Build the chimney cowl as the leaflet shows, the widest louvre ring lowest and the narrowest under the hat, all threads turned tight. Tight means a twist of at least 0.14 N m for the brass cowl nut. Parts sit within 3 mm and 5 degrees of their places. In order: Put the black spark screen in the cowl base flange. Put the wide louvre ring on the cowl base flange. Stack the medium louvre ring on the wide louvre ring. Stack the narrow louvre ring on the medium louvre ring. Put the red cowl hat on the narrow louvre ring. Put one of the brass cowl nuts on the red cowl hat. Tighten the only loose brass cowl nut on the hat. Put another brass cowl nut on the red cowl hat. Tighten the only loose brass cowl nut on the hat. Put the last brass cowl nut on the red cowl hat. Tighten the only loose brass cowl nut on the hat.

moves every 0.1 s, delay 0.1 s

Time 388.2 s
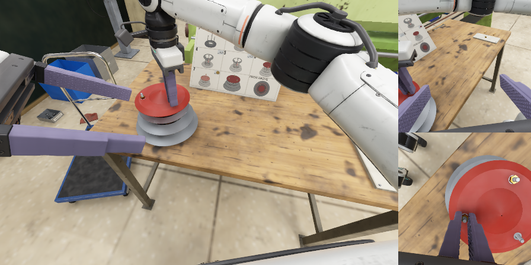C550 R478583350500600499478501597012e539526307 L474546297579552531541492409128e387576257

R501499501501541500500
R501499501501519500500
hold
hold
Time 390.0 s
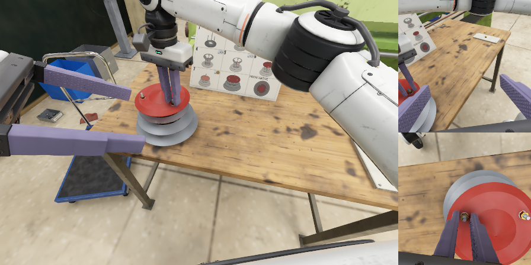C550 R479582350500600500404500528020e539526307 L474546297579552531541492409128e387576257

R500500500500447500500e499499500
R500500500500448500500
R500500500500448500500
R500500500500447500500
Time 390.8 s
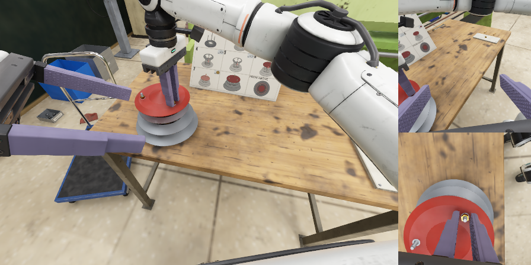C550 R479582350500600500477500403020e539526307 L474546297579552531541492409128e387576257

R500501500500447501500
R500500500500447501500e501499501
R500500500500448500500
R500500500501448500500
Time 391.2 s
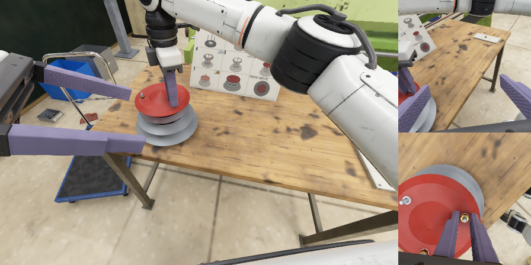C550 R479582350500600499554500416020e539526307 L474546297579552531541492409128e387576257

R500500500500447500500
R500500501500447500500e500497499
R499500500500447500500
R500499500500448500500
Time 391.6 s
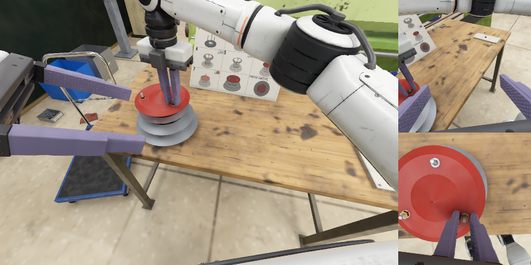C550 R479582350500600500598500481020e539526307 L474546297579552531541492409128e387576257

R500500500500451500500
R500501500500470501500
R501501500500490501500
hold
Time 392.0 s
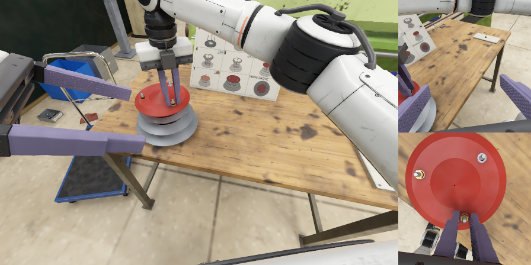C550 R479583350500600500593500537020e540527307 L474546297579552531541492409128e387576257

hold
hold
R500500500500500499489
hold
R499500500500500500500
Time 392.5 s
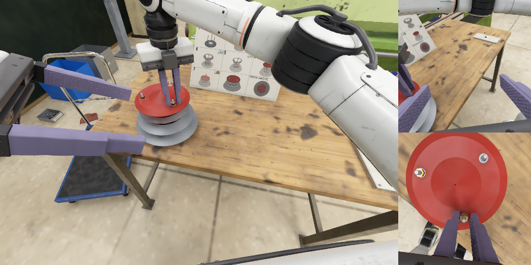C550 R479583350500600500593500537020e539527307 L474546297579552531541492409128e387576257

hold
hold
hold
R500500500500512500497
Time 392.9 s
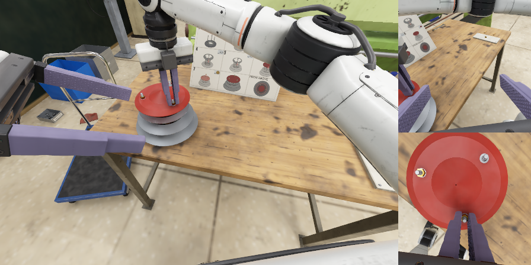C550 R479583350500600500593500537012e539527307 L474546297579552531541492409128e387576257

R500500500500533500497
R500500500500548500497e500496500
R500500500500552500505
R500500500500552500500
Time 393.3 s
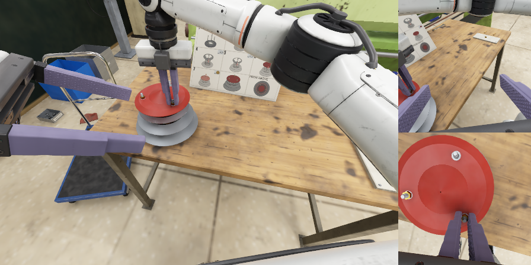C550 R479583350500600500597500475012e539526307 L474546297579552531541492409128e387576257

R500500500500553500500
R500500500500553500500
R500500500500552500500e498498501
R500500500500552499500
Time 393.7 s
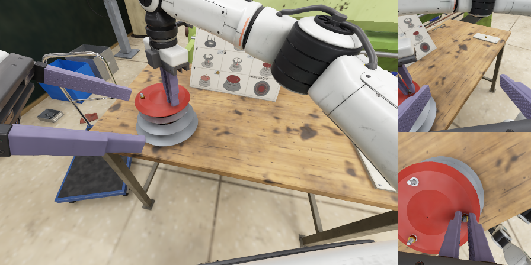C550 R479583350500600500549500413012e540527307 L474546297579552531541492409128e387576257

R500500500500553499500
R500500500500553500500
R500500500500552500500e500499500
R500500500500552500500
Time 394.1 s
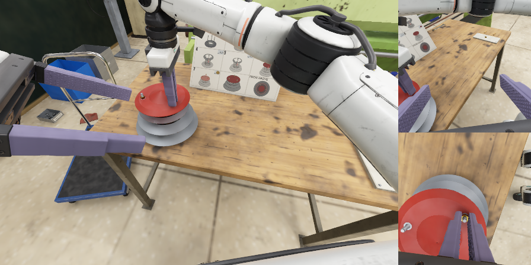C550 R479583350500600500471500404012e539527307 L474546297579552531541492409128e387576257

R500500500500553500500
R500500501500553500500e499499500
R500500501500552500500
R500500501500552500500
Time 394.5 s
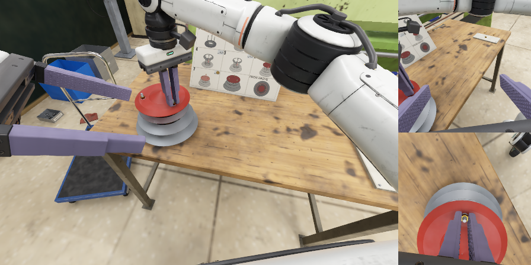C550 R479583350500600500411500454012e539527307 L474546297579552531541492409128e387576257

R500500501500553500500e502497499
R500500501500553500500
R500500501500553500500
R500500501500552500500
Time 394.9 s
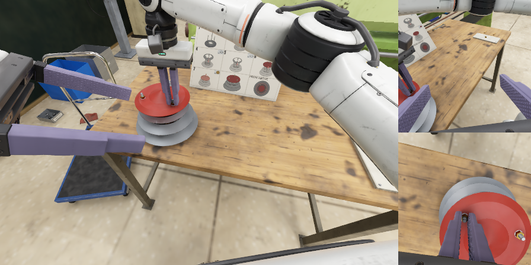C550 R479583350500600499406500533012e539526307 L474546297579552531541492409128e387576257

R500500501500552499500
R500499501500553499500e499497499
R500499501501553500500
R501499501501552500500
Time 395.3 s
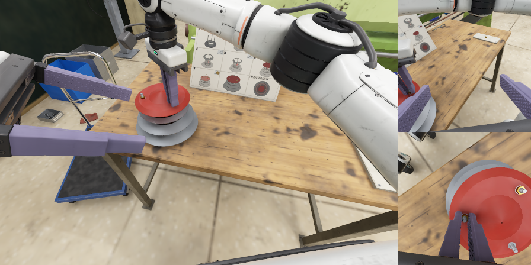C550 R479583350500600499458500591012e539527307 L474547297579552531541492409128e387576256

R501499501500552500500
R500499500500541500500e499497500
R500499500500520500500
hold
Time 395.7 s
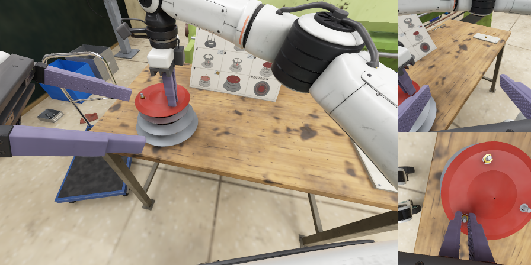C550 R479583350500600499514501599012e539526307 L474546297579552531541492409128e387576257

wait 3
R501499500
R501498500
hold
hold
R501498500500500499510
R501498500500500499508
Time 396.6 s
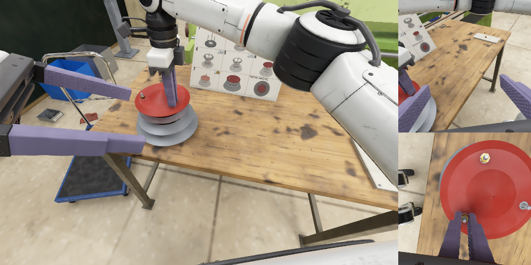C550 R479583350500600499514501599012e539526307 L474546297579552531541492409128e387576256

hold
hold
R499501499500488500500
R499501499500466500500
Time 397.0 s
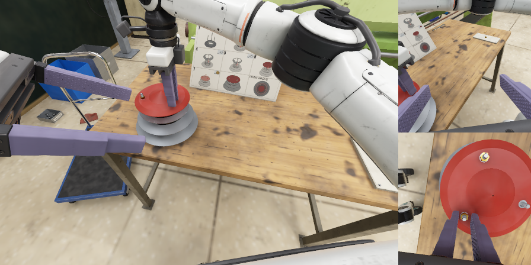C550 R479582350500600500512500599020e539525307 L474546297579552531541492409128e387576257

R500501500500452500500
R501500500500448501500
R500500500500448500500e500497500
R500500500500448500500
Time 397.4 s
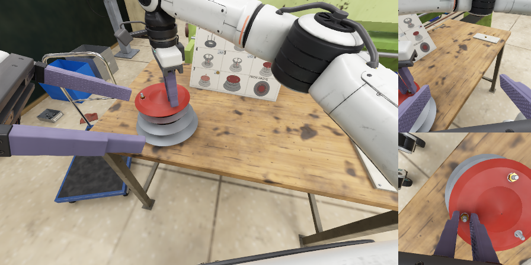C550 R479582350500600500444500583020e540526307 L474546297579552531541492409128e387576257

R499500500500447500500
R500500500500447500500
R500500500500447500500
R500500500500448500500e500500500
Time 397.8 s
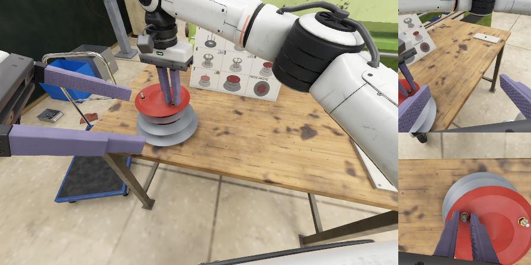C550 R479582350500600500401500516020e540527307 L474546297579552531541492409128e387576256

R500500500500448500500
R501500500500447500500
R501500500500447500500e500497500
R500500500500448500500
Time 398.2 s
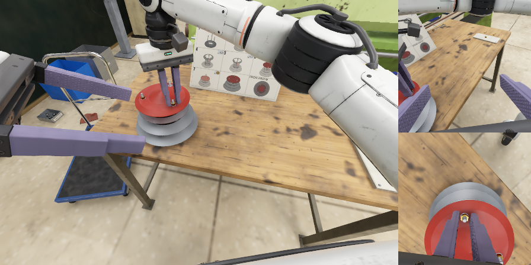C550 R479583350500600500420500440020e540526307 L474546297579552531541492409128e387576257

R499499500500448500500
R500500500500447500500
R500501500500447500500
R500500500500447500500
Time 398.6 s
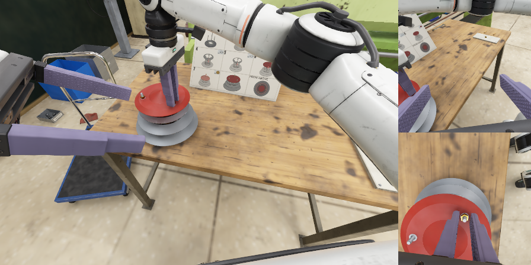C550 R479582350500600500488500401020e539527307 L474546297579552531541492409128e387576257

R500500500500448500500e499498500
R500500500500448500500
R500500500500447500500
R500500500500447501500
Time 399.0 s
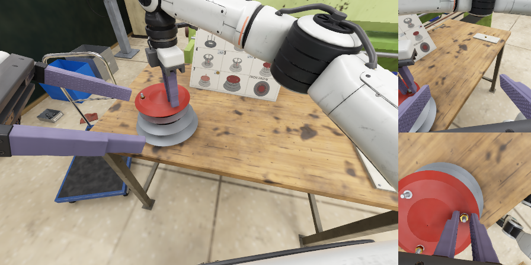C550 R479583350500600499563499422020e539527307 L474547297579552531541492409128e387576256

R500500500500448501500e501498501
R500500500500448500500
R500500500501447500500
R500500500500447501500
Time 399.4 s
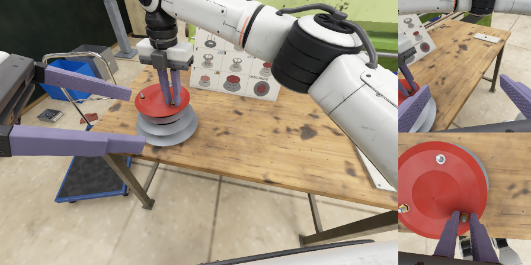C550 R479583350500600500600500491020e540527307 L474546297579552531541492409128e387576256

R500500501500460500500
R499501500500481500500
hold
hold
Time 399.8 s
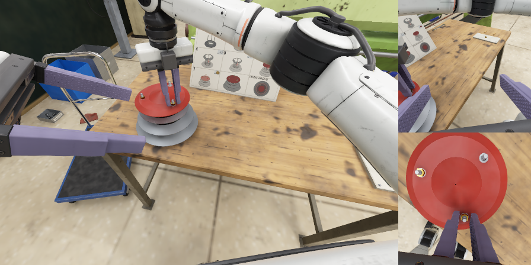C550 R479583350500600500593500538020e539528307 L474546297579552531541492409128e387576256

hold
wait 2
R500501500
hold
hold
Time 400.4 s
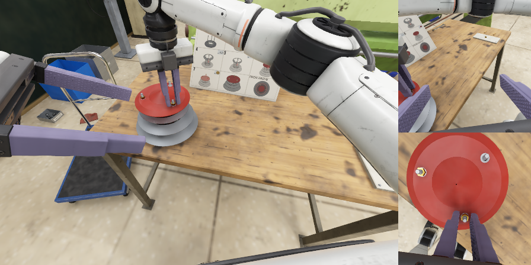C550 R479583350500600500593500537020e539528307 L474546297579552531541492409128e387576256

hold
R500500500500500500489
hold
hold
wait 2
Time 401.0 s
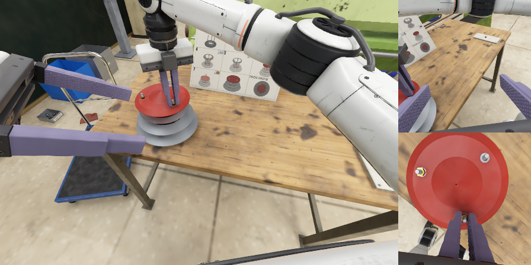C550 R479583350500600500593500537012e539528307 L474546297579552531541492409128e387576256

R500500500500500500497
R500500500500512500497e500497500
R500500500500534500497
R500500500500549500497
R500500500500553500505
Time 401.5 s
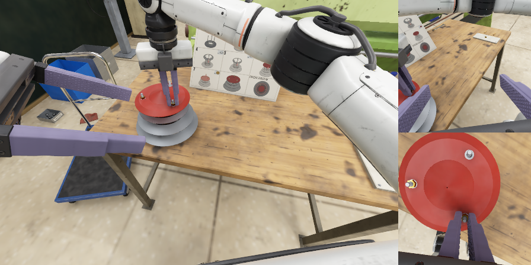C550 R479583350500600500600500494012e540527308 L474547297579552531541492409128e387576256

R500500500500553500500e500497500
R500500500500553500500
R500500500500554500500
R500500500500554499500
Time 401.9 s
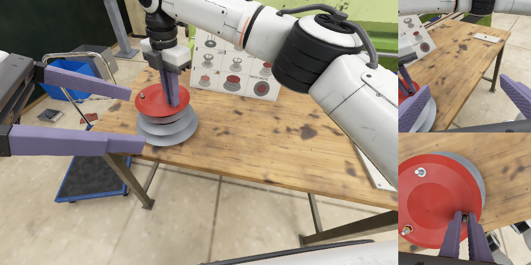C550 R479583350500600500564500423012e540527307 L474546297579552531541492409128e387576257

R501500500500553499500e499498499
R501500500500554500500
R501500500500554500500
R501500500500553500500
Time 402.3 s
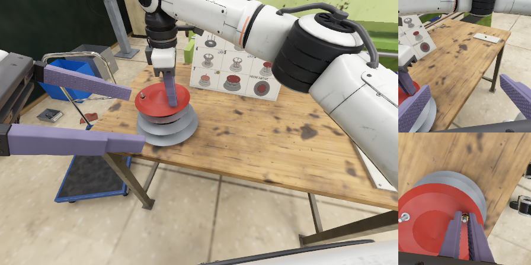C550 R479583350500600500487500401012e540527307 L474546297579552531541492409128e387575257

R501500500500553500500e501498500
R501500500500554500500
R500500499499554500500
R500500499499554500500
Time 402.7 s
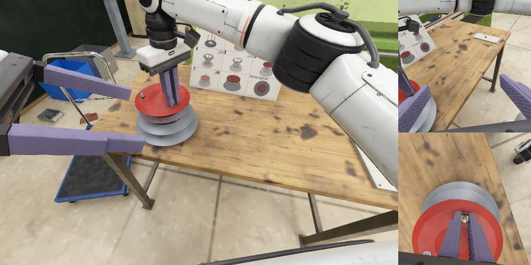C550 R479583350500600500419500442012e540527307 L474546297579552531541492409128e387576257

R500500499500554500500e498498501
R500500499500553500500
R500500499500553500500
R500500499499554500500e498499500
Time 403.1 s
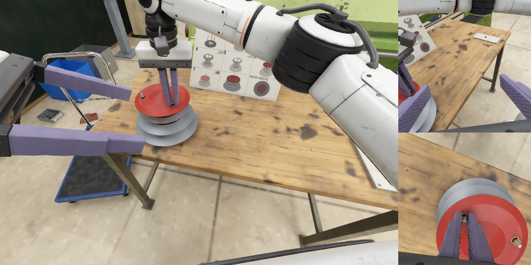C550 R479583350500600500402500520012e540527307 L474546297579552531541492409128e387576256

R500500499499554500500
R500500499500553500500
R500499499500553500500e501497500
R500499499500554500500
